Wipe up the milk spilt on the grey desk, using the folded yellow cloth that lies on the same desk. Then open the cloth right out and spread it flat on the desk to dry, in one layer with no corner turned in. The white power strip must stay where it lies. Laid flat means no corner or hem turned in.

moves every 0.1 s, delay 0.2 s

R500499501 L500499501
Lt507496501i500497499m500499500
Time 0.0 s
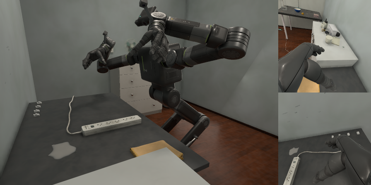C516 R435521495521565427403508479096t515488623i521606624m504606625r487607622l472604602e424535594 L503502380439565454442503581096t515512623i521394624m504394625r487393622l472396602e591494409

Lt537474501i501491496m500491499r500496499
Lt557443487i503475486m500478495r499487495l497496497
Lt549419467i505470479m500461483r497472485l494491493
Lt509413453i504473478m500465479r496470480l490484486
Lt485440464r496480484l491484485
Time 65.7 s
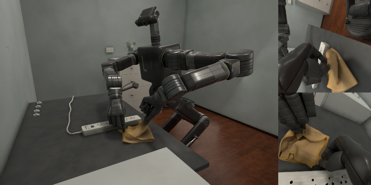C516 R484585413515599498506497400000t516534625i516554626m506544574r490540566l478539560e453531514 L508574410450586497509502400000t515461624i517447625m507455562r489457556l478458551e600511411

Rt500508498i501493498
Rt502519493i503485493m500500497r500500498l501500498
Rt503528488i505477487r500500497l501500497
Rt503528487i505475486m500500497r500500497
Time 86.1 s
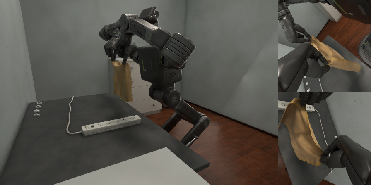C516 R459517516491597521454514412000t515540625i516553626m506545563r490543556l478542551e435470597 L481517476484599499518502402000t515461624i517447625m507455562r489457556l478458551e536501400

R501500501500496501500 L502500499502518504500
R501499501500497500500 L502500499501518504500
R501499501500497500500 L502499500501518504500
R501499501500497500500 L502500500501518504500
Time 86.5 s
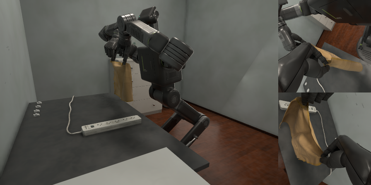C516 R459517517489597520459514410000t515540625i516553626m506545563r490543556l478542551e435471598 L481517475479598506494504400000t515461624i517447625m507455562r489457556l478458551e534504400

R501500501500496500500 L501500499501518503500
R502500501500496501500 L501500499501518503500
R501500501500497501500 L501500499501517504500
R501500501500497501500 L502500499501517504500
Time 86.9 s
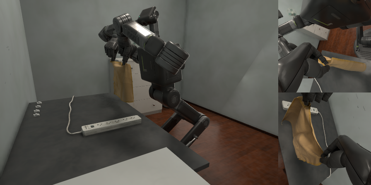C516 R459517516488597520463514408000t515540625i516553626m506545563r490543556l478542551e434472598 L481517475476596513469505405000t515461624i517447625m507455562r489457556l478458551e530507401

R501500501500497500500 L502500498501517504500
R501500501500496500500 L501500499502518504500
R501499501500496500500 L501500499502518504500
R501499501500497500500 L501500499501518503500
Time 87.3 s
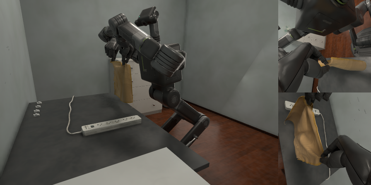C516 R459517517486597519467514407000t515540625i516553626m506545563r490543556l478542551e434473598 L482518475475594521447505415000t515461624i517447625m507455562r489457556l478458551e526510402

R502499501500497501500 L501500499501518503500
R502500501500496501500 L501500499501518504500
R501500501500496501500 L501500499501517504500
R501500501500497500500 L501499499501517504500
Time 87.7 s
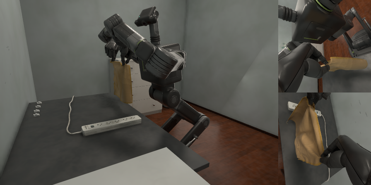C516 R459518517484597519472514405000t514540625i516553626m506545563r490543556l478542551e434473599 L482518474477592530426503433000t516461624i517447625m507455562r489457556l478458551e521512404

R501500501500498500500 L500500500501514503500
R501500501500498500500 L500500500501511502500
L501500500500506501500
hold
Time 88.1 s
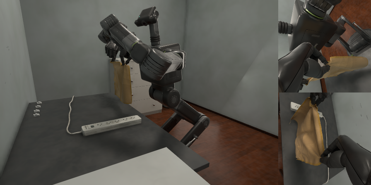C516 R459518517483597518476514404000t514540625i516553626m506545563r490543556l478542551e433474599 L482518474479591536414501449000t516461624i517447625m507455562r489457556l478458551e517513406

hold
hold
hold
hold
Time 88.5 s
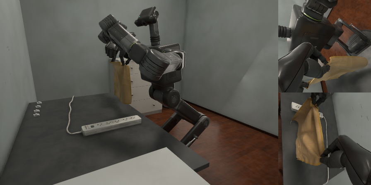C516 R459518517483597518476514404000t514540625i516553626m506545563r490543556l478542551e433474599 L482518474480591537413500451000t516461624i517447625m507455562r489457556l478458551e517513406

hold
hold
hold
hold
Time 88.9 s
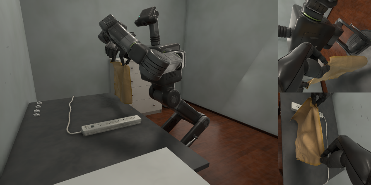C516 R459518517483597518476514404000t514540625i516553626m506545563r490543556l478542551e433474599 L482518474480591536413500451000t516461624i517447625m507455562r489457556l478458551e517513406

hold
hold
hold
hold
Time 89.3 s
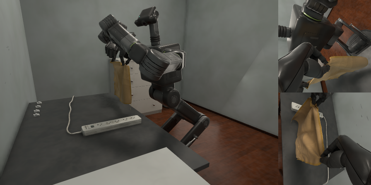C516 R459518517483597518476514404000t514540625i516553626m506545563r490543556l478542551e433474599 L482518474480591536413500451000t516461624i517447625m507455562r489457556l478458551e517513406

hold
hold
hold
hold
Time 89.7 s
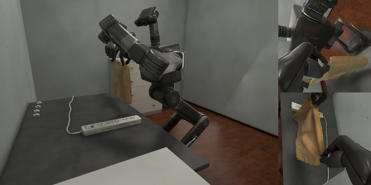C516 R459518517483597518476514404000t514540625i516553626m506545563r490543556l478542551e433474599 L482518474480591536413500451000t516461624i517447625m507455562r489457556l478458551e517513406

hold
R501506500499499501500 L500506501500499501500
R500515500499498502500 L499515500499499502500
R498525499499497503500e496508500 L498526499499499502500
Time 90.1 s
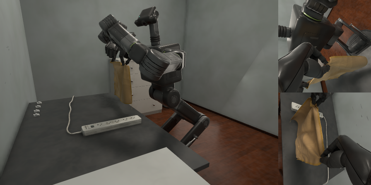C516 R459519517483597518477513404000t514540625i516553626m506545563r490543556l478542551e433475599 L482519474479591536413500450000t516461624i517447625m507455562r489457556l478458551e517514406

R496530499499497503500 L496532498499498503500e511513496
R492531497499497503500 L490532497498498503500
R488530495498497504500 L485529494498498503500
R482528493498496504500 L479527492498498503500
